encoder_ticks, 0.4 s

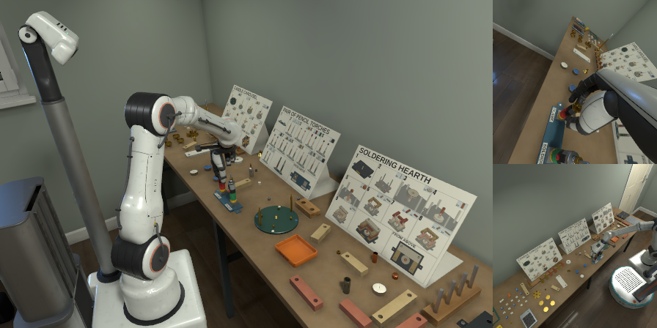R joints -47 17 107 34 41 -85, 387 507 100, 1 1 -100, 2 100 1, 37, tips 21 37 177, 33 95 178, 9 95 178, -14 57 94, -30 55 84. Torso joints 457. Base. Camera 153 -734 827, 24 85 -48, 95 -30 -7
1512,2240,3261,2436,2509,1083,37,21,37,177,33,95,178,9,95,178,-14,57,94,-30,55,84,457,0,0,2048

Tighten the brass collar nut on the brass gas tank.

1512,2213,3240,2380,2551,1127,37,21,37,177,34,96,179,9,96,178,-14,57,94,-30,55,84,457,0,0,2048
